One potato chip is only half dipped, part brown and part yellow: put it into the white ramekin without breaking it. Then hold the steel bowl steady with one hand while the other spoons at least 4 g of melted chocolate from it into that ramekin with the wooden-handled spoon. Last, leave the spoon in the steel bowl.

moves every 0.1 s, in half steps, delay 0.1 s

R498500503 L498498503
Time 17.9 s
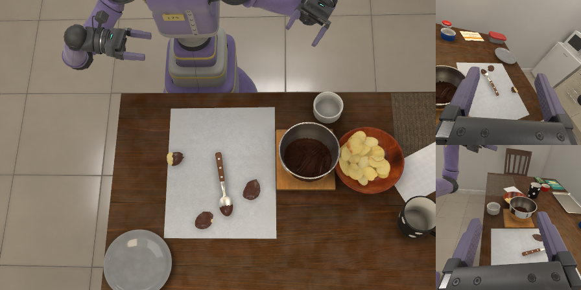C568 R426837455599507485487473405068e364884479 L524836456448507415418467547068e536885509

R498504503 L498504503
R497514501e492512502 L497514501e499516497
R497530501e485524502 L497528501e501530494
R497542501e485536502 L497542501e500542493
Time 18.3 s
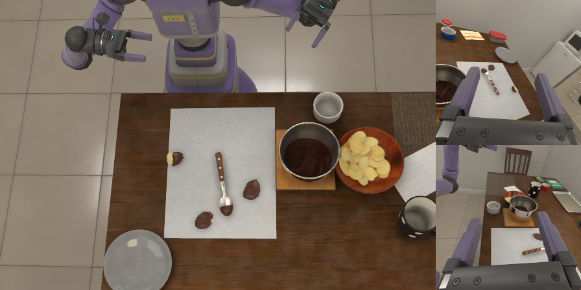C568 R426840455599507485487473405068e363886479 L524838456448507415418467547068e535886509

R497550501e488544504 L497550501e497550493
R499552502e490546505 L499550502500500500500e497550493
R498544503e493540500 L498542503e499544495
R498540503e494538499 L498540503e500540493
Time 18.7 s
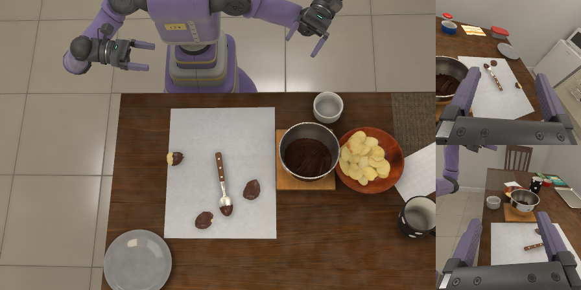C568 R426851454599507485487473405068e360895481 L524850456448507415418466547068e535897508

R498538503e495536497 L498538503e500538493
R498536503e495536497 L498536503e501538494
R498534503e493534496 L496534502e501536494
R498534503e493534496 L496534502e501536494
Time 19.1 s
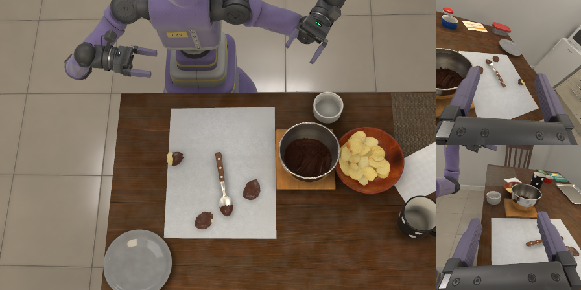C568 R426860454599507485487473405068e358903481 L524859456448507415418467547068e535907506

R498532503e493532496 L498530503e502534492
R497522505e494524491 L500520504e507526493
R499508506e494510494 L499508506
hold
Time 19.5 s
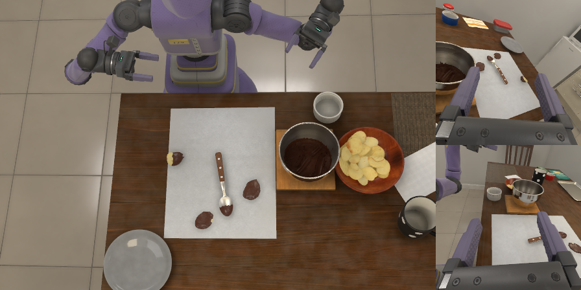C568 R426866455599507485487473405068e356909479 L524864456448507415418467547068e536914505

R498498503 L498498503
hold
hold
L502502489501500503492
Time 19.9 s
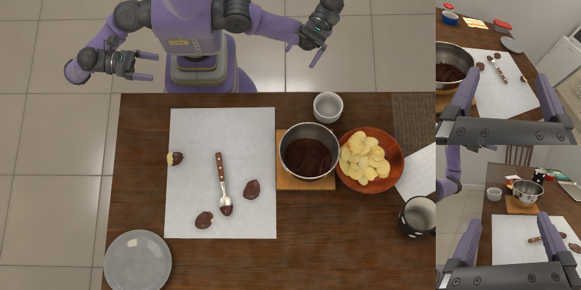C568 R426865455599507485487473405068e356909480 L524864456448507415418467547068e536914505

L506506475502500508500
L510512452506502513500
L511518432510502518500
L501522418515504518500
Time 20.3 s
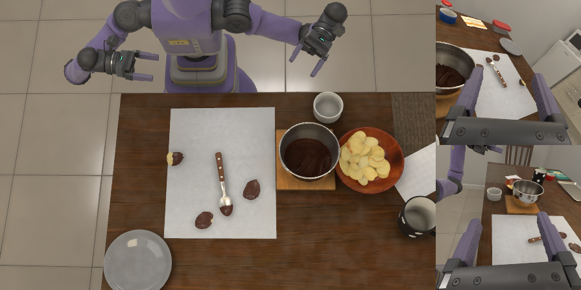C568 R426865455599507485487473405068e356909480 L526867445446506416423456546060e536914504

L484524411517508518500
L467526412519510514500
L454524418520512510500
L442520430522512506500
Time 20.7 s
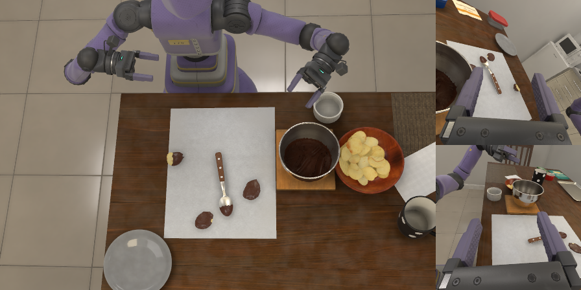C568 R426865455599507485487473405068e356909480 L521872428440511421431443545060e537909502

L439520439521512504500e502456466
L433520445521512501500e487478441
L422518448522512499500e475490422
L412516453524514496500
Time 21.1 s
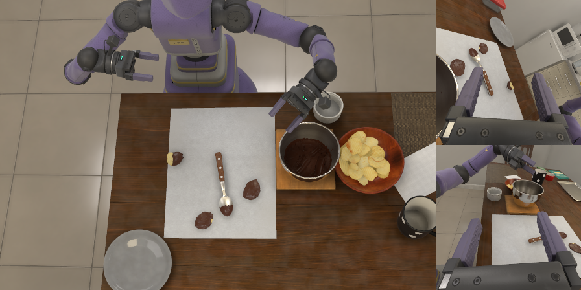C568 R426865455599507485487473405068e356909480 L507877413432522430437434541060e537900494

L406514459523514493500
L400512467523514489500
L400514476523512486500
L397516484523510486500
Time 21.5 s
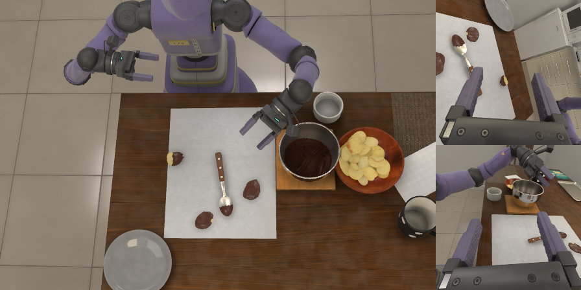C568 R426865455599507485487473405068e356909480 L484882403427541445436431534060e526897473

L397518489522510483500
L399522497521508480500
L401524505524506477500
L401528512523504474500
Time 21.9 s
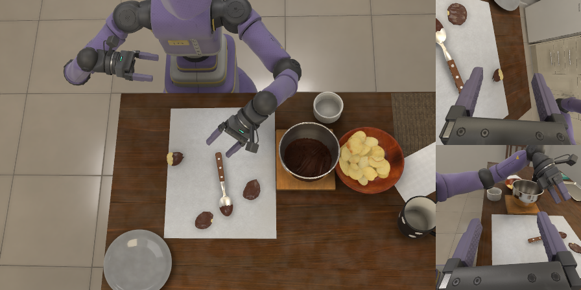C568 R426865455599507485487473405068e356909480 L464886401430557457429435528060e517894464

L404534519519502472500
L411540523517498468500
L416544526517494464500
L424552533517490461500
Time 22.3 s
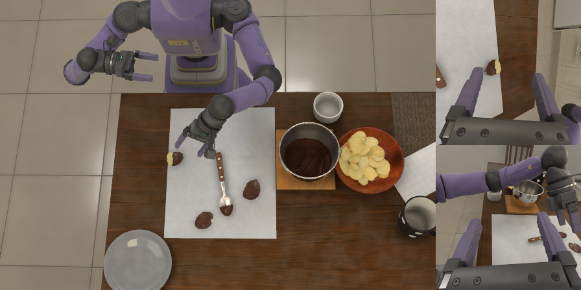C568 R426865455599507485487473405068e356909480 L441897405450581469413453517060e499887454

L432560538514486457500
L448564539509480454500
L465566537505476454500
L485560533499474460500
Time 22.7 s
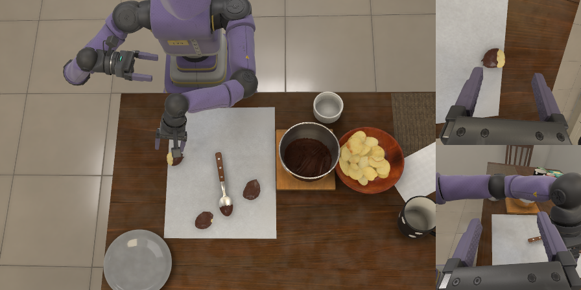C568 R426865455599507485487473405068e356909480 L429909412481594471402481502060e486885452

L500550526494474464500
L505536519493480473500
L504522512496488484500e477498503
L505510508498494492500e487494502
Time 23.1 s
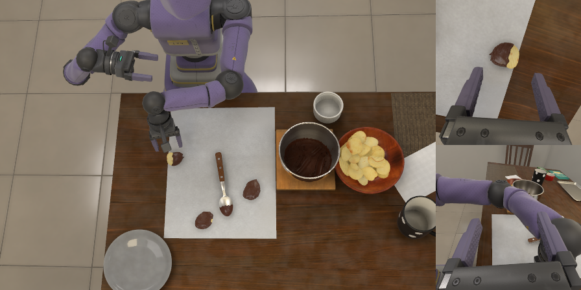C568 R426865455599507485487473405068e356909480 L428920417510594467401505486060e476886452

hold
hold
hold
hold
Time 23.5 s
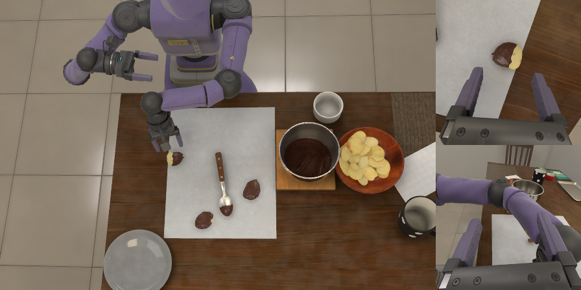C568 R426866455599507485487473405068e356909480 L428920417513593466402507484060e475885452

L502498504
L503498507
hold
hold
L505508499
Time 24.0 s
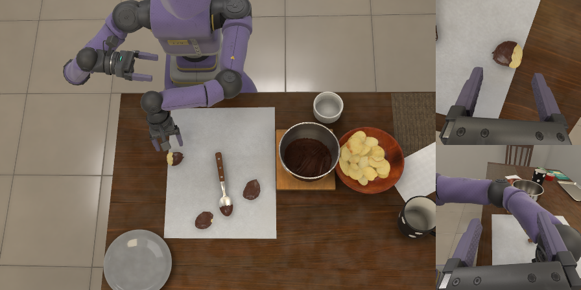C568 R426865455599507485487473405068e356909480 L428920418512593467402507484060e475885452

L506520494
L508534486503502499500
L511546481
L510546487500502500500
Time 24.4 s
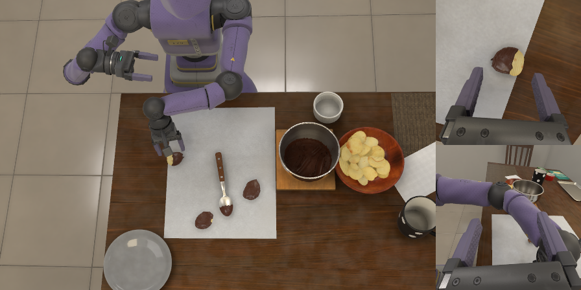C568 R426865455599507485487473405068e356909480 L430926415513594468401508485060e475888452

L506538494
L504528498
L502518501
L503508502
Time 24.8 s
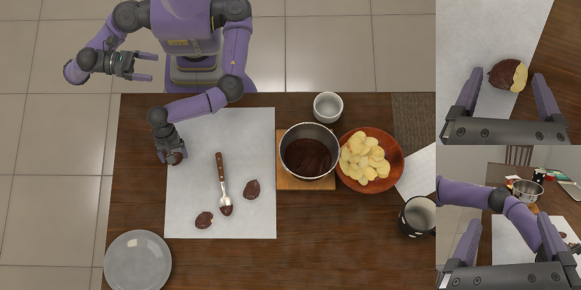C568 R426865455599507485487473405068e356909480 L430934413512594468401508485060e476892452

L503502502
hold
hold
L501500503
L501502503
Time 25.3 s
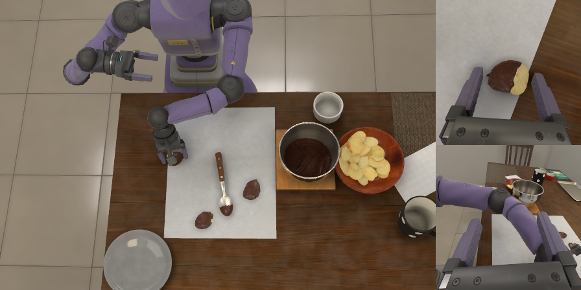C568 R426865455599507485487473405068e356909480 L430935413512594467401508485060e476893452

hold
hold
hold
L502500504499502502488
hold
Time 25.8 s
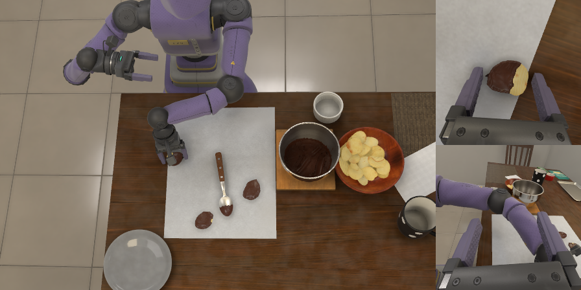C568 R426865455599507485487473405068e356909480 L430936413512594467401508486060e476893452

L503498502500500500500
hold
L501498503
hold
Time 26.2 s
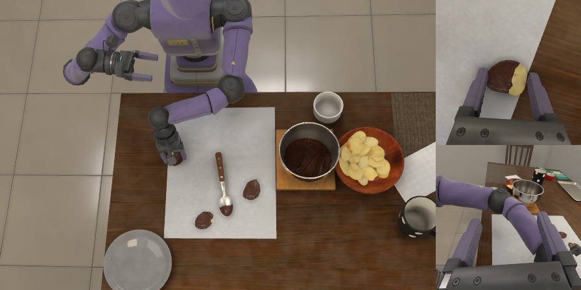C568 R426865455599507485487473405068e356909480 L430936413512594467401507486048e476893452

hold
hold
L503490502
L503480502
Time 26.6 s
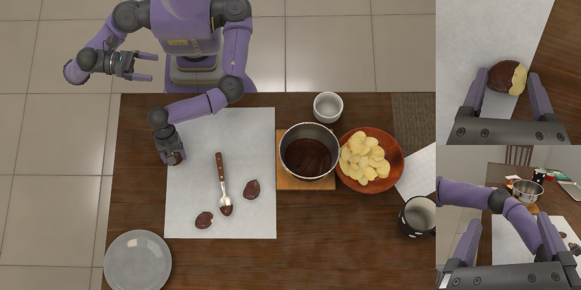C568 R426866455599507485487473405068e356909480 L430936413512594467401507486048e476893452

L502478504
L502480504
hold
L502494501
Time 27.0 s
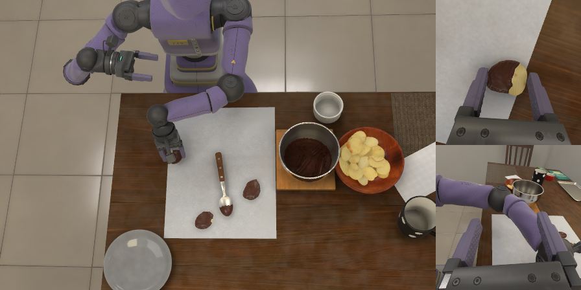C568 R426865455599507485487473405068e356909480 L430932413512594467401507486048e476891452

hold
hold
L502486504
L506470506
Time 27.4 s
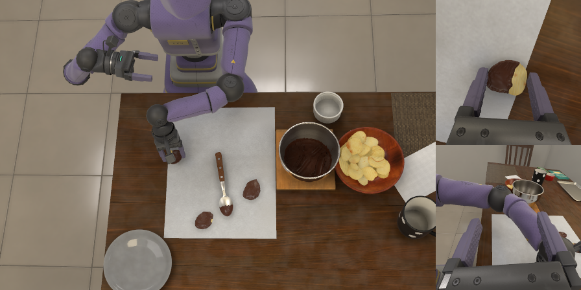C568 R426866455599507485487473405068e356909480 L430931413512594467401507486048e476891452

L526454511499500502500
L550444519498500503500
L571446525497502505500e573474503
L587456530500502504500e593474512
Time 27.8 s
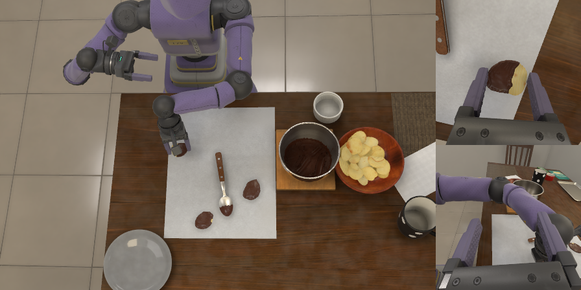C568 R426866455599507485487473405068e356909480 L437921416510593466401505486048e482887452

L596464535502500504500e597484522
L599470534501500503500e593484531
L599478534501500503500e592478542
L599484537503500502500
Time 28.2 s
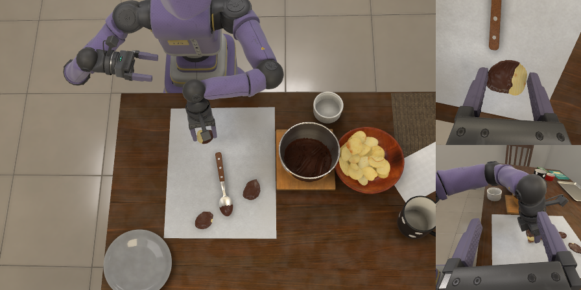C568 R426865455599507485487473405068e356909480 L458913422506593465401502487048e504882457

L602490536
L602492536504498500500
L602496536504498500500
L602498536504500500500
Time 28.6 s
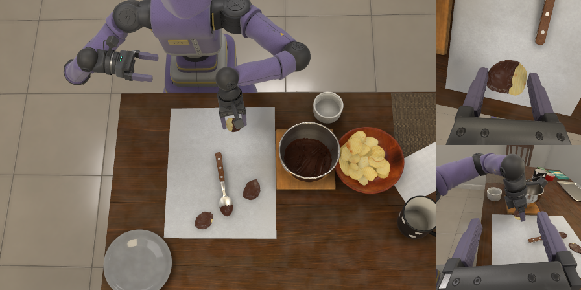C568 R426865455599507485487473405068e356909480 L483911431505594467401501487048e527882474

L602500536505500499500
L603502535505498499500
L603504535507498497500
L601506534507498497500
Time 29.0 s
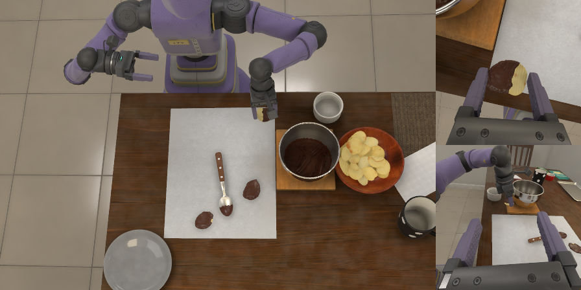C568 R426865455599507485487473405068e356909480 L503911437505595470401501486048e536884488

L602508532508498498500
L604508533509498496500
L602508532510496495500
L603510530510496495500
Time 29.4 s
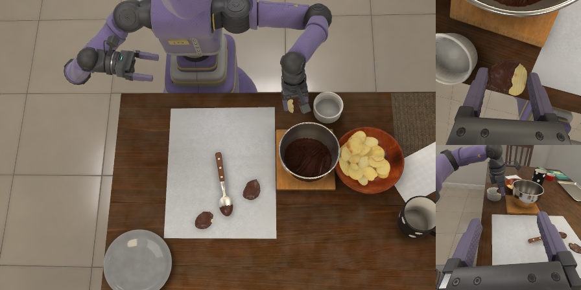C568 R426865455599507485487473405068e356909480 L526913444507597476401503485048e541886504

L598508527511498493500
L587506523514498492500
L563504515511496493500
L540502508508498495500
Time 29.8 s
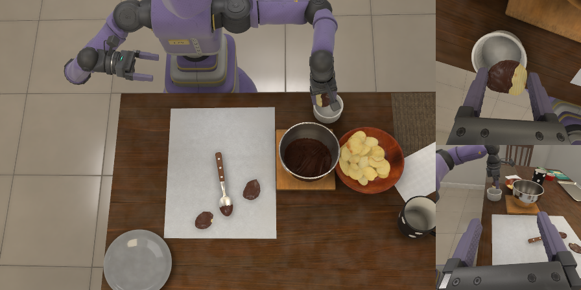C568 R426865455599507485487473405068e356909480 L547915449511598486402509483048e541887509

L518500504
hold
hold
hold
hold
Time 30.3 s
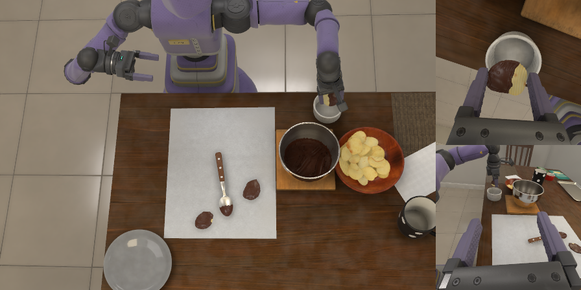C568 R426865455599507485487473405068e356909480 L550915449512599488402510484048e541887509

hold
L495498501
hold
hold
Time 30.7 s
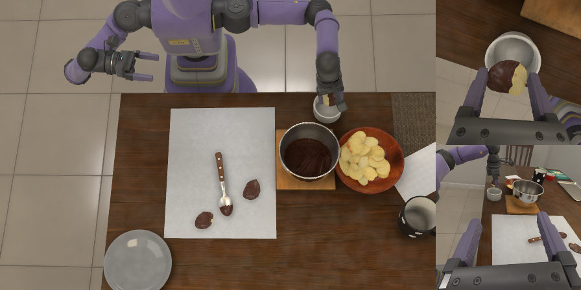C568 R426865455599507485487473405068e356909480 L549915449512598488402510484048e541887509

hold
L498504503502500504500
L498514508504500509500
L496528510506500513500
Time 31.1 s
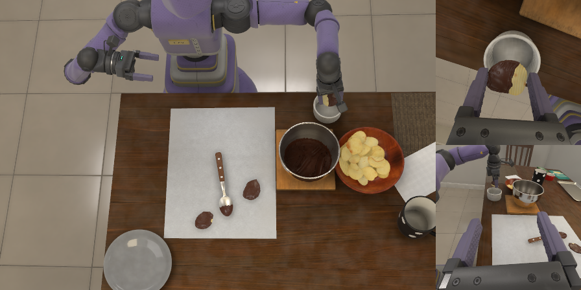C568 R426865455599507485487473405068e356909480 L549917450509599490402507484048e541887509

L495540509507500516500
L495546504505500510500
L497544501
L498538499
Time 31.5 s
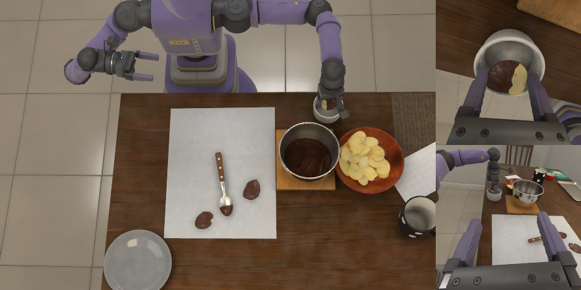C568 R426865455599507485487473405068e356909480 L549927450501600494401500484048e541887509

L499530502
L499522502
L497514501
L497506501
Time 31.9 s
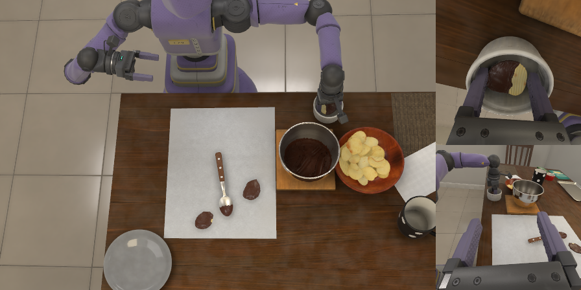C568 R426865455599507485487473405068e356909480 L549933450501600494401500484048e541888510

hold
L499498502
hold
hold
L499498502500500500503
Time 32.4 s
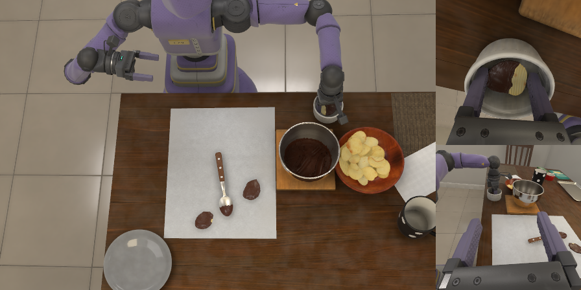C568 R426865455599507485487473405068e356909480 L549933450502600493401500484048e541888509

hold
hold
hold
hold
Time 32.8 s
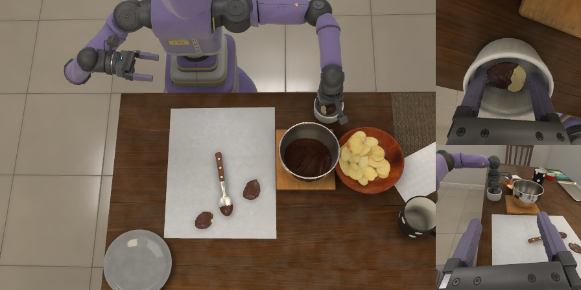C568 R426865455599507485487473405068e356909480 L549933450501600494401500484051e541888509

hold
hold
hold
hold
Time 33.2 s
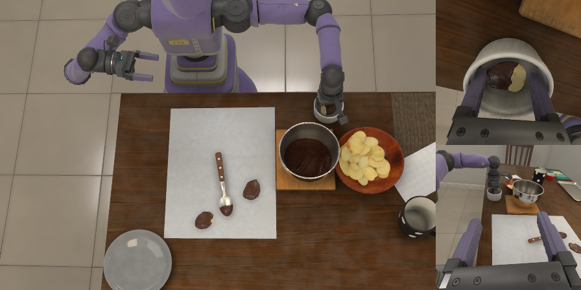C568 R426865455599507485487473405068e356909480 L549933450501600494401500484051e541888509

hold
L498486503
L497472505
L497458505
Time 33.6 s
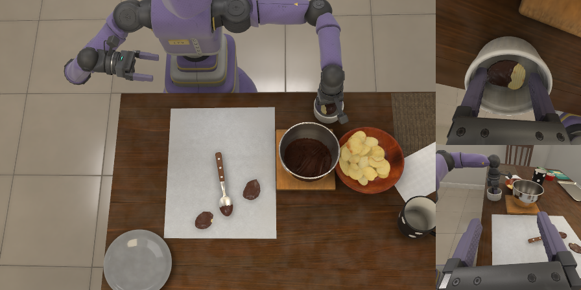C568 R426865455599507485487473405068e356909480 L549930450501600494401500484051e541887510

L493446503497500501500
L477438495496500500500
L456436487491500499500
L432448477485500498500
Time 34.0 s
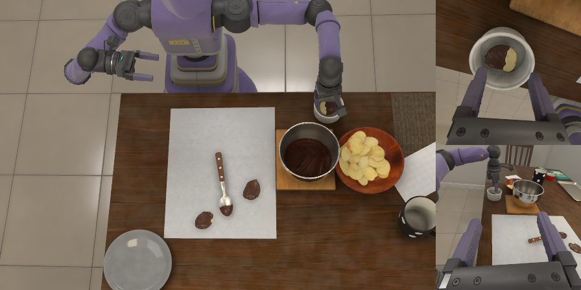C568 R426865455599507485487473405068e356909480 L545919449502600491401500484051e541887509

L414460468482500496500
L405470463480500497500
L404476462479500499500
L404482462478500498500
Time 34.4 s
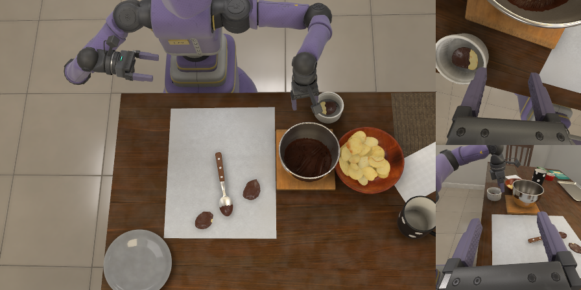C568 R426865455599507485487473405068e356909480 L527911442504597477401500484051e541886504

Re501504498 L401488463478502498500e486492447
L401494463478502498500
L401498463478500498500
L401506463478500498500
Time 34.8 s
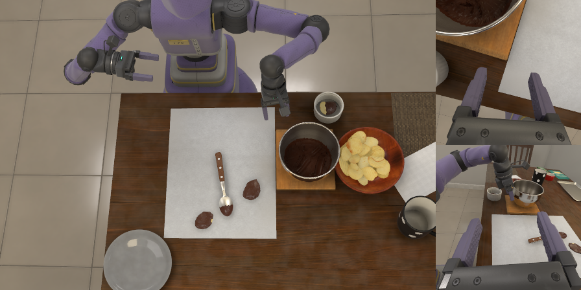C568 R426865455599507485487473405068e356909480 L503909432507591460401500484051e537885489

L402510461478502498500
L402516461476502497500
L406522459473502498500
L409528456473502498500
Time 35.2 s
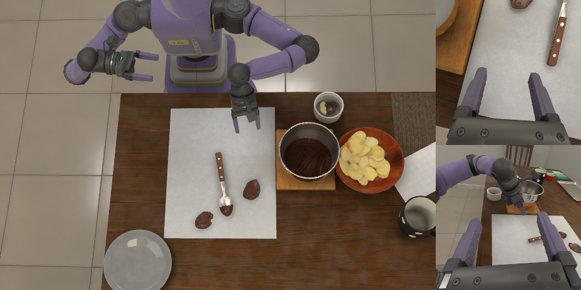C568 R426865455599507485487473405068e356909480 L485912424509584446401501484051e530885477

L416532453472502497500e437514438
L427534451469502497500e441522450
L445534452469502497500e450530463
L467526461476502497500
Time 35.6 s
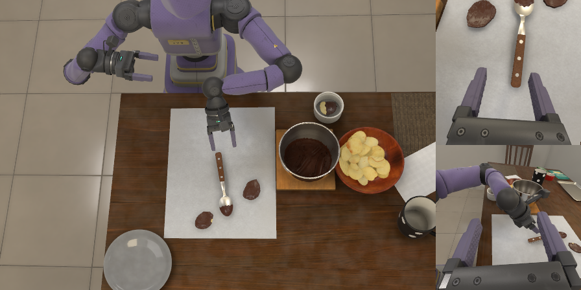C568 R426866455599507485487473405068e356909480 L468919413511570429401500485051e518889464

L486516473482502498500
L497508486
hold
hold
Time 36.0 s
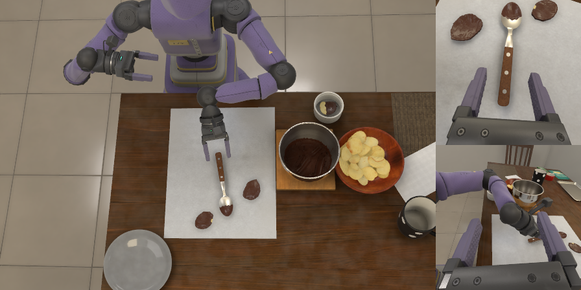C568 R426865455599507485487473405068e356909480 L465922408511562422401500486051e513893461

hold
L501500503498500499500
hold
L501498503
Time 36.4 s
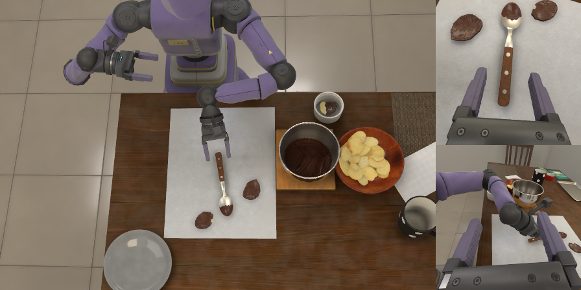C568 R426865455599507485487473405068e356909480 L465922408511561422401500486051e513893461

hold
L501500503500500500481
L502512501
L502526501
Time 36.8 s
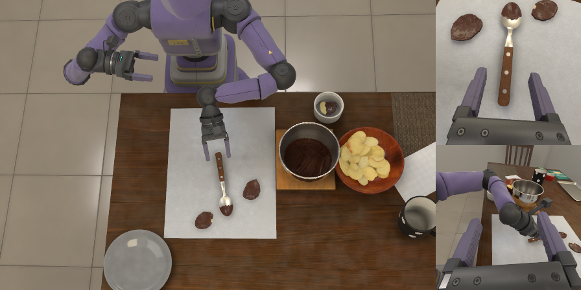C568 R426865455599507485487473405068e356909480 L465924408512561422401500486047e513893461

L502540501500502500500
L502546501
L502540501
L501528503
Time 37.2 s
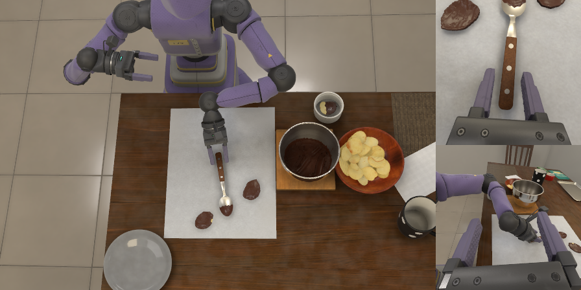C568 R426865455599507485487473405068e356909480 L465933407511561422401501486032e513898462

L501514503
L501504503
hold
hold
hold
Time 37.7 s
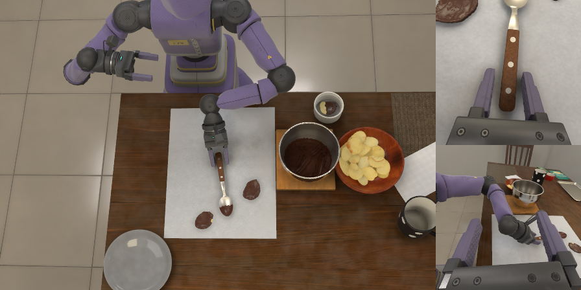C568 R426865455599507485487473405068e356909480 L465935407511561422401500487032e513899462

hold
hold
L503498502
hold
